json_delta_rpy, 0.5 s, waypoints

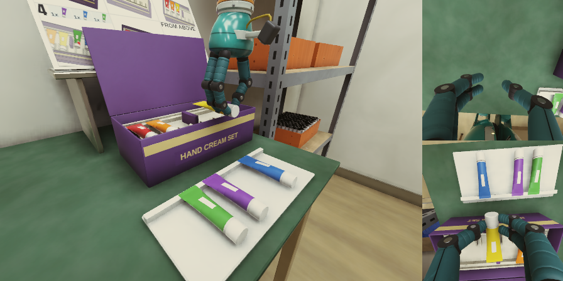R 484 -214 134, -1 3 -100, -29 96 3, 17, tips 0 -18 145, 12 16 146, -12 17 146. L 419 183 145, -1 0 -100, 32 -95 0, 31, tips 0 25 145, 12 -24 146, -12 -24 146. Base. Head -25 25. Camera 191 -39 215, 82 -38 -42, -42 -91 0

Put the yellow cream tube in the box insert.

{"right": {"position": {"x": 63.6, "y": 63.2, "z": -5.1}, "rotation": {"roll": -1.4, "pitch": -0.8, "yaw": -0.3}, "grip": 0.02, "thumb": {"thumb_x": 0.0, "thumb_y": 20.5, "thumb_z": -9.4}, "index": {"index_x": 0.0, "index_y": -16.7, "index_z": -6.8}, "middle": {"middle_x": 0.0, "middle_y": -15.6, "middle_z": -6.5}}, "left": {"position": {"x": 0.1, "y": 0.2, "z": -0.3}, "rotation": {"roll": -0.1, "pitch": 0.0, "yaw": 0.0}, "thumb": {"thumb_x": 0.0, "thumb_y": 0.1, "thumb_z": 0.0}, "index": {"index_x": 0.0, "index_y": -0.2, "index_z": -0.3}, "middle": {"middle_x": 0.0, "middle_y": -0.1, "middle_z": -0.1}}, "base": {"forward": 0.1, "left": -0.1, "turn_left": 0.0}, "head": {"pan": 0.1, "tilt": 0.0}}
